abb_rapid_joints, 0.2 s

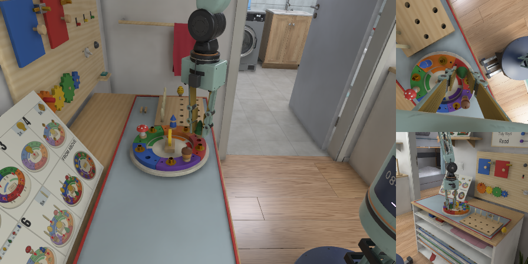R joints 31 49 119 0 12 -86, 597 -339 96, 0 0 -100, -82 58 0, 36. Torso joints 160. Base. Camera 669 435 557, -7 -85 -52, -100 5 6
MoveAbsJ [30.9,48.6,119.0,0.4,12.5,-86.0], vmax, fine, tool0;
g_MoveTo 35.6;
Set_torso [159.7];
Set_base [0.0,0.0,0.0];

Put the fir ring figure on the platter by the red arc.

MoveAbsJ [30.9,48.7,119.1,0.6,12.1,-86.2], vmax, fine, tool0;
g_MoveTo 26.4;
Set_base [0.1,0.0,0.0];
